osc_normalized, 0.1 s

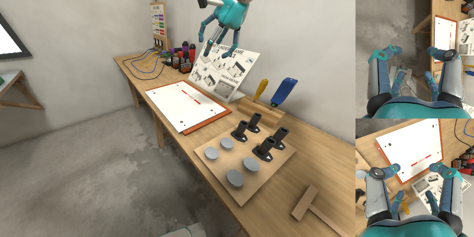R 559 -250 343, 45 11 -88, 61 -76 22, 78, tips 0 -46 123, 45 0 123, 0 46 123, -45 0 123. L 468 281 386, 52 -24 -82, 75 -33 57, 70, tips 0 41 123, 42 0 123, 0 -42 123, -41 0 123. Base. Head -15 42. Camera 156 -21 428, 72 -19 -67, -26 -97 0

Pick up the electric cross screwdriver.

[-0.033, -0.141, -0.019, -0.007, 0.051, -0.035, -0.24, 0.000, 0.000, 0.000, 0.000, 0.000, 0.000, 0.000, 0.000, 0.000, 0.000, 0.000, 0.000, 0.000, 0.000, 0.000, 0.000, 0.000, 0.000, -0.11, 0.000, 0.000, 0.000, 0.000, 0.000, 0.000, 0.000, 0.000, 0.000, 0.000, 0.000, 0.000, 0.000, 0.000, 0.000, 0.000, 0.000]
